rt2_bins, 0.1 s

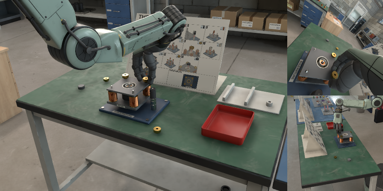R 601 116 110, 1 0 -100, 13 99 0, 29, tips 19 32 149, 31 80 150, 8 81 150, -13 48 80. Base. Camera -84 -589 565, 61 64 -47, 71 -71 -5

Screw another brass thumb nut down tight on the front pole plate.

0 128 128 128 128 128 160 190 128 128 128 128 128 128 128 128 128 128 128 128 128 128 128
